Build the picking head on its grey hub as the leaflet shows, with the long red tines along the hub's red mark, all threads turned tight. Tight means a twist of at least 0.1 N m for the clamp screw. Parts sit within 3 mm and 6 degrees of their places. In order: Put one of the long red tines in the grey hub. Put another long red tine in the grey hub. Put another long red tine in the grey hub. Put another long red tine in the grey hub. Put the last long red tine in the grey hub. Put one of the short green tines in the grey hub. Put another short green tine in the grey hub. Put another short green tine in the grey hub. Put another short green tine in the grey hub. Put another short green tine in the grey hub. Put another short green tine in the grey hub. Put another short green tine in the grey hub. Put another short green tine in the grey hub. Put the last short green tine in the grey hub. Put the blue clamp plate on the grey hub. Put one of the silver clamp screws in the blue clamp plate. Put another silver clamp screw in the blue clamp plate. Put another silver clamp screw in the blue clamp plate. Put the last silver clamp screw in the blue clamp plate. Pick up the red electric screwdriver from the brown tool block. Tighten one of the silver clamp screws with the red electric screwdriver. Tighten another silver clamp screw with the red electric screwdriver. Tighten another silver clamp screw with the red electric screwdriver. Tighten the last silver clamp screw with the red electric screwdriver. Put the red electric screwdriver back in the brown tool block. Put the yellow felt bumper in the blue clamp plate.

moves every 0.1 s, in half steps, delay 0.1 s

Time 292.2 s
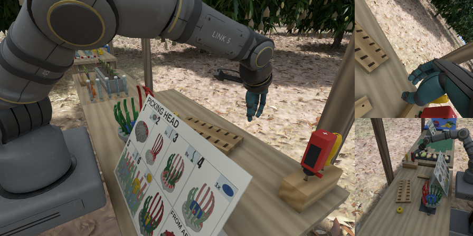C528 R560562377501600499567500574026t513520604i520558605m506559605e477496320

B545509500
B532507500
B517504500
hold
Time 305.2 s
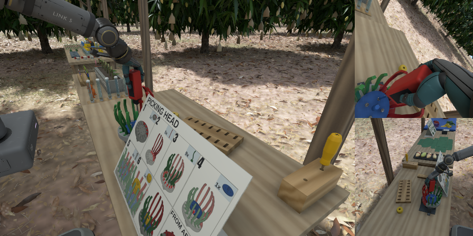C528 R461555425501600504548496587036t514515605i520563605m506563605e395484350

R500516500
R500516500
hold
R502516500
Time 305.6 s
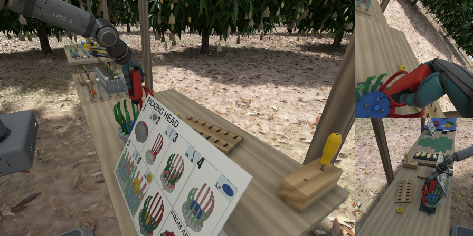C528 R461556425502600504548496587035t513515605i520563605m506563605e395484350

hold
Rt503538485
hold
hold
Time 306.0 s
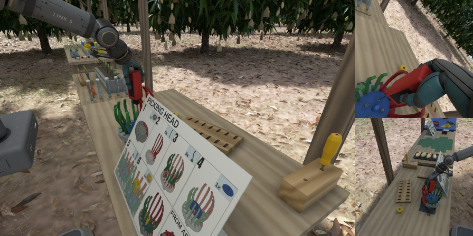C528 R461556425502600504548496587035t513515605i520563605m506563605e395484350

hold
hold
hold
hold
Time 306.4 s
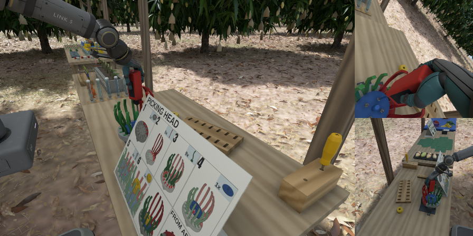C528 R461556425501600504548496587035t512515604i520563605m506563605e395484350

hold
hold
hold
hold
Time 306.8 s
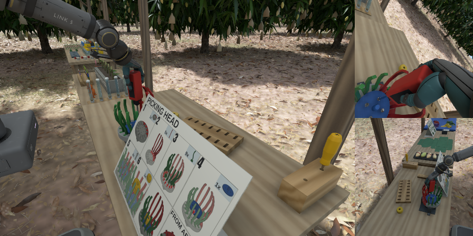C528 R461556425501600504548496587035t512515604i520563605m506563605e395484350

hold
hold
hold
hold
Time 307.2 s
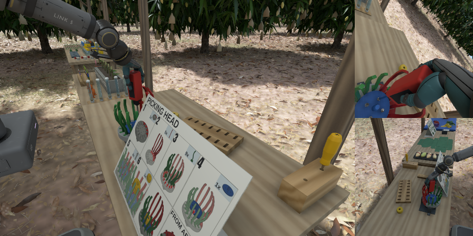C528 R461557425501600504548496587035t512515604i520563605m506563605e395484350

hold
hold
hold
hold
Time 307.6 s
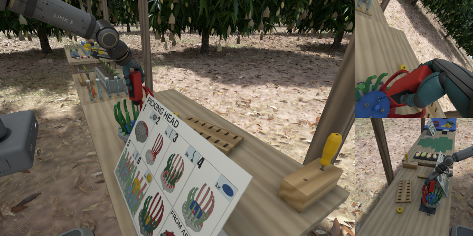C528 R461557425501600504548496587035t512515604i520563605m506563605e396484350

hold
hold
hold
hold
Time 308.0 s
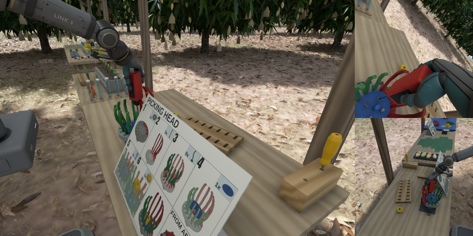C528 R461557425501600504548496587035t512515604i520563605m506563605e396484350

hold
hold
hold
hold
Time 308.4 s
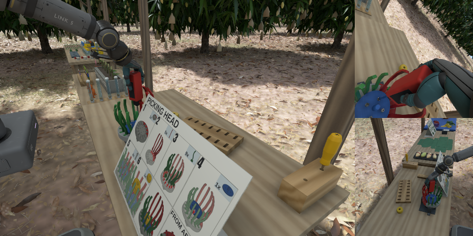C528 R461557425501600504548496587035t512515604i520563605m506563605e396484350

Rt505539484
hold
hold
hold
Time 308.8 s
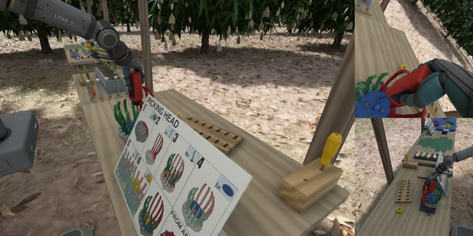C528 R461557425501600504548496587035t512515604i520563605m506563605e396484350

hold
Rt511538485i497481495m498479493
hold
R505506497498502500500t516538485m498478492
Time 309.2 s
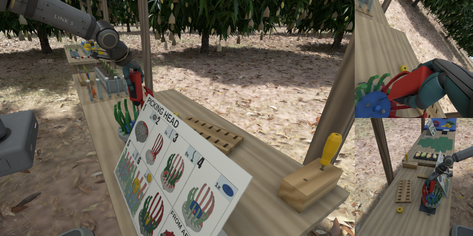C528 R460557426501600504547496588035t504516604i521561605m507565605e396485350

hold
Rt517538485m497478492
Rt518538484
hold
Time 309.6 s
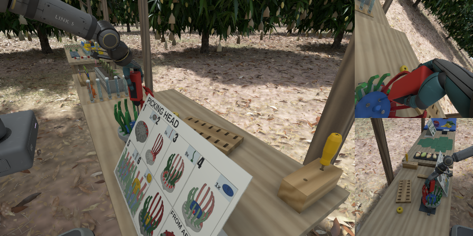C528 R460557426501600504546496589035t505516604i521561605m508564605e396485350

Rt518539484
hold
Rt519539483i496481494
hold
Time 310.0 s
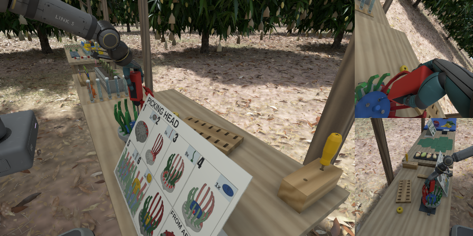C528 R461557426501600504546496589035t506515604i521561605m508564605e396485350

hold
Rt520539483
hold
hold
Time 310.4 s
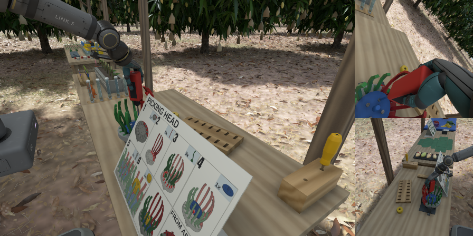C528 R460557426501600504546496589035t507515604i520562605m507564605e396485350

hold
hold
hold
hold
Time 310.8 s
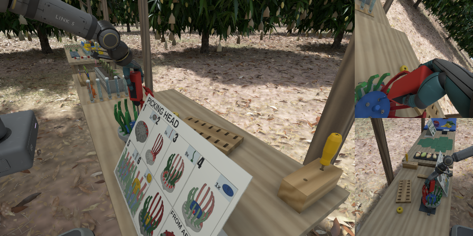C528 R461557425501600504546496589035t509515604i519562605m507564605e396485350

R501500498498504500500
R501494498498500500500
R501492498500490500500m497477491
R501490498500480500500
